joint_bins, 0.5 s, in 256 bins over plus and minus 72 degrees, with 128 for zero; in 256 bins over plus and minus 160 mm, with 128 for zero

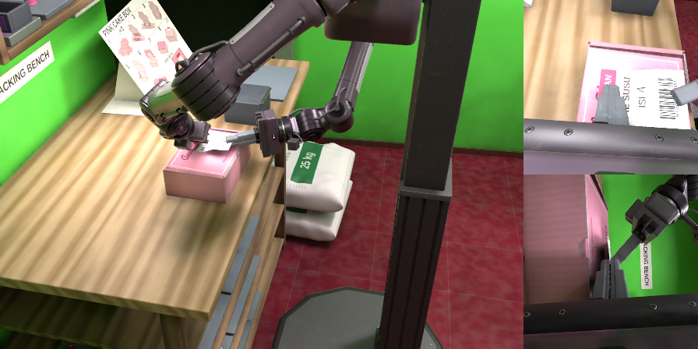R joints -2 25 -79 75 57 15 -55, 370 -25 926, 90 42 -10, 9 3 100, 0. L joints 50 29 -90 73 -33 12 33, 459 -19 923, 0 -71 -70, -100 0 0, 0. Torso joints 947. Base. Camera -35 1183 1710, 21 -79 -57, -97 -25 -2

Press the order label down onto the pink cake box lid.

128 128 128 129 128 127 128 28 128 128 128 128 128 128 128 0 128 128 128 128
